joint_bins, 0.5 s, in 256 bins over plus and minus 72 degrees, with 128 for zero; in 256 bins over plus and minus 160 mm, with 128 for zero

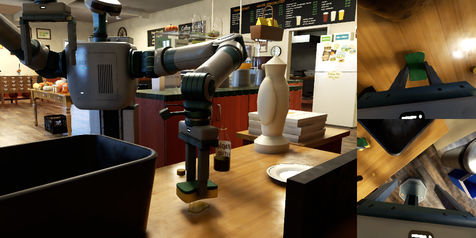R joints 118 15 -87 94 -62 98 -98, 522 5 1143, 0 0 -100, 0 -100 0, 128. L joints 101 51 -120 79 102 -70 -36, 666 455 816, 0 -1 -100, -87 -50 0, 51. Torso joints 628. Camera 1407 470 1115, -98 -8 -16, -8 100 0

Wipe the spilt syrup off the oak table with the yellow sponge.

128 128 128 128 128 128 128 255 122 127 129 126 126 133 128 97 128
